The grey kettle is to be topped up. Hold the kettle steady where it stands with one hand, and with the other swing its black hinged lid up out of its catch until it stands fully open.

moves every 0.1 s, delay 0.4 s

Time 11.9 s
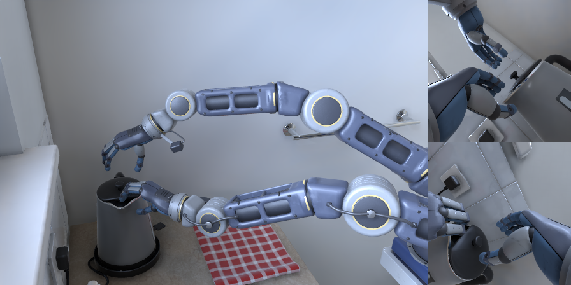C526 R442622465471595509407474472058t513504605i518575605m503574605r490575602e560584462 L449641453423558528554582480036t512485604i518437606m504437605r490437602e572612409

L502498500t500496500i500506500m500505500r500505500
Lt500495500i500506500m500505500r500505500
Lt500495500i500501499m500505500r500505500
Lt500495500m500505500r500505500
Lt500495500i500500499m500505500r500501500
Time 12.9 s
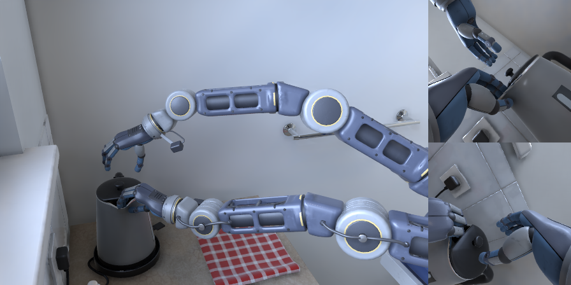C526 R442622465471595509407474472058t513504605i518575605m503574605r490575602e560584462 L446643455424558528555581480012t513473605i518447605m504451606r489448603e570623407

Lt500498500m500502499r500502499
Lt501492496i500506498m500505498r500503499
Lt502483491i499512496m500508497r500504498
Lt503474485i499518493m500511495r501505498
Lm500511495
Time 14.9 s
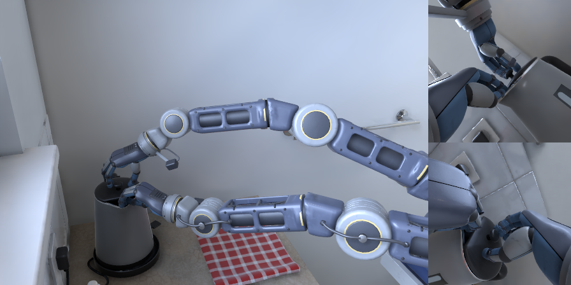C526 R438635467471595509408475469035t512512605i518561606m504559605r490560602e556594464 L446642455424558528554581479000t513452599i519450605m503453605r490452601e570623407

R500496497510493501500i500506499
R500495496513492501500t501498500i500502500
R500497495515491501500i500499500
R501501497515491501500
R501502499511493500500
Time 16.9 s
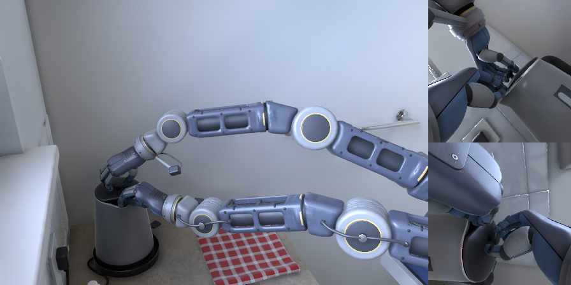C526 R437635466466589530417486447024t512520605i518558605m504556606r490557602e555594461 L446642455424558528554581479000t513453599i518450605m503453605r489451602e570623407

Rt501501500i500499500m500498499
Rt502512496i500494498m500493498
Rt504523490i499488495m500490496
Rt505530485i499483493m501488495
Rt504525489i499486494m501490496
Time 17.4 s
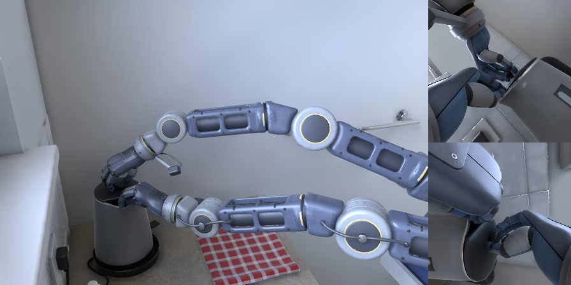C526 R437636466466589530417486447016t511525605i518554606m503553606r490549603e554594461 L446642455424558528554581479000t512452599i515449605m504453605r490452601e571623407

R501497499t504519493i499488496
R501495499t504521492i499486495m500490496 L501504498
R501493499t504523490i499484494m500489495 L501505498
R501490500t505525488i499483493 L502506498500500499500
R500487501t504526488 L502506498
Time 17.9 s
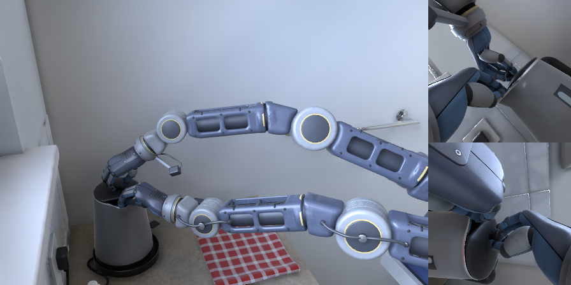C526 R437636466466589530417486447009t511530603i518552605m504551605r490546602e554594461 L446642455424558528554581479000t512452599i515449605m504453605r490452601e570623407

R500486502 L502506498
R501493500500500500500
R501493501
R501494500 Li502518492
hold
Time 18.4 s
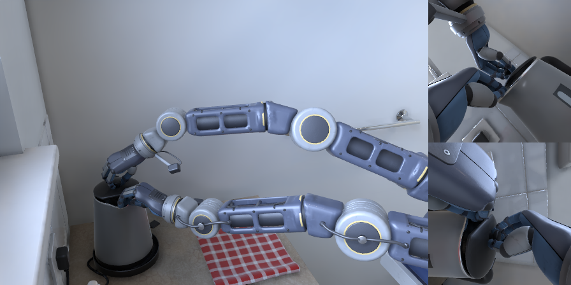C526 R437633467465589530417486447008t513530603i518551604m502550606r490546602e554595461 L446642455424558529554582479000t512452598i515449605m503453605r489451601e570623407

hold
R502498499t501523489 Li497516493
Lt503491494
L502507498t502492495
R502497499500501500500 Li495513494m500508496
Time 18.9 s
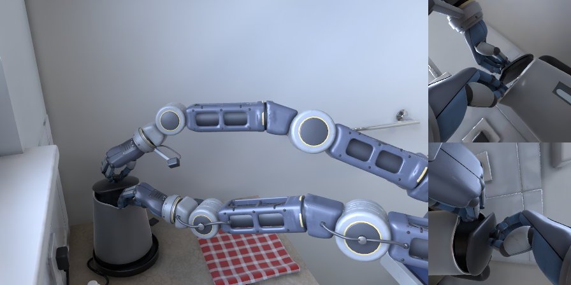C526 R436631467465589530417485447005t514532603i518551604m503548605r490546602e554596460 L446642455424558529554582479000t513451598i520451605m504453605r490452601e570623407

R504496501500503500500 Lt502493495
R505494502499504499500t500523488i499485494 L501507498
R506493504498506499500 Lt503499499i498510496m501506497r500501500
R506493504498506499500 L500507497t502506503i500506500m501503499r500500501
R506494503499504499500 Lt501513506i500501502m501501500r500499501
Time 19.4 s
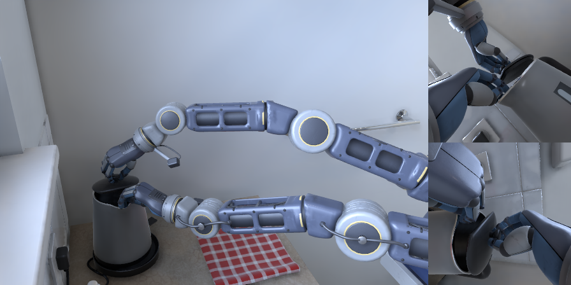C526 R436631467465589530416485447005t514531603i518551604m503547605r490546602e554595460 L446642455424558529554582480000t514446596i521453604m504455604r490453601e570623407

R504495501500503499500 Lt500516506i500499502m500500501
Rt497522489i498484493 Li500500501m500500499r500501500
R502497499i498485494 Lm500500499r500501499
Lt500506503i499505499m500502499r500502499
Lt501496498i498512495m501506497r501504499
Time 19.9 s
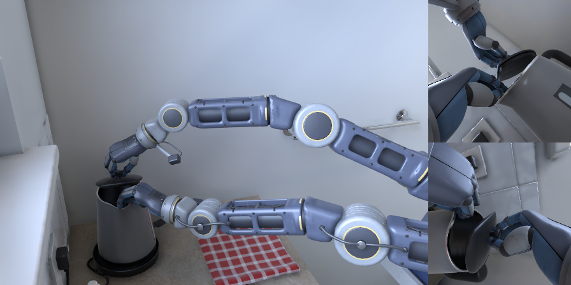C526 R438629470469590530412485455004t515532603i519551604m503546604r490546602e555591460 L445642455424558529554582480000t512448596i519451606m503455605r489451602e570626406

Lt503487492i498518491m501509496r501505498
Lt503486492
R501497499500499501500
R499496500498499502500t497522489 Lt502492495i494511494r500503499
R499496502497499504500 L502505499t501496499r500502500
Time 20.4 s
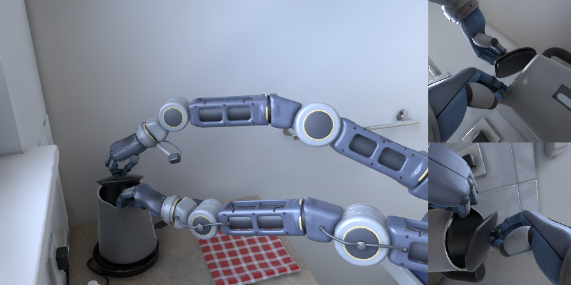C526 R439629470470590531411485457003t514532603i517550604m503546604r490546602e556591460 L445643455424558529554582479000t513452597i519450607m503454605r489450602e570626406

R499497505496499505500 L502504500t501497499i494511494
R500497507496499505500t497521489 L502503500i496513494
R500498508497499504500 L502501500t502496498i497514493m500506497
R501497505498500503500t496522490i500483493m501492496r500498500 L502501500t502499500i499512494m500504498
Rt496521490i500485494m501491496 Lt501506504i500507497m500501500r501502499
